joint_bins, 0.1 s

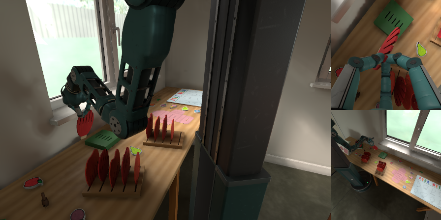R joints 51 13 106 6 -65 142, 366 -402 1019, -2 -44 -90, -93 35 -14, 0, tips 0 -11 153, 6 4 150, -5 3 150. Torso joints 812. Base. Camera 122 406 1353, -15 -91 -38, -99 16 1

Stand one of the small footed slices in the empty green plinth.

135 134 111 129 136 125 11 128 128 128 128 128 128 128 128 128 128 128 128 128
